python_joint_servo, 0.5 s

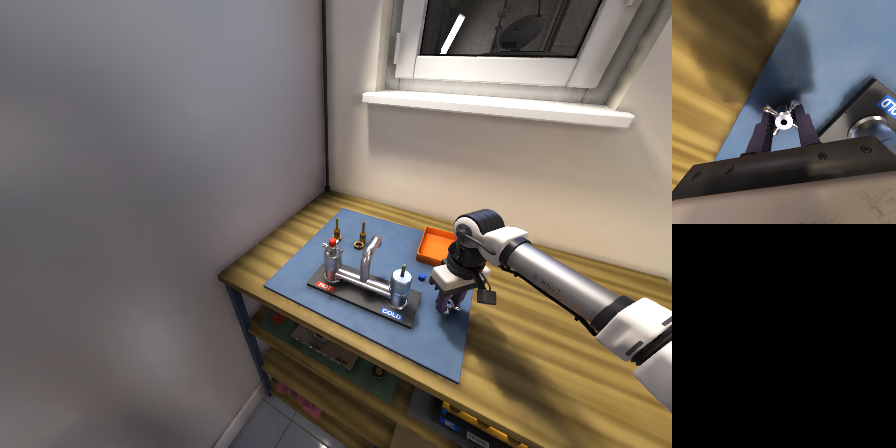R joints 73 99 -89 110 -81 88 5, 686 -142 25, 0 0 -100, -53 85 0, 30. Torso joints 497. Base. Camera 255 22 525, 79 20 -58, 25 -97 0
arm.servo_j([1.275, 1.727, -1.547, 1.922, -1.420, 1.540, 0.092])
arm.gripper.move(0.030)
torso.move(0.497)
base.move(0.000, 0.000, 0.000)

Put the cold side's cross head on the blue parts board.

arm.servo_j([1.274, 1.718, -1.558, 1.923, -1.428, 1.531, 0.093])
arm.gripper.move(0.059)
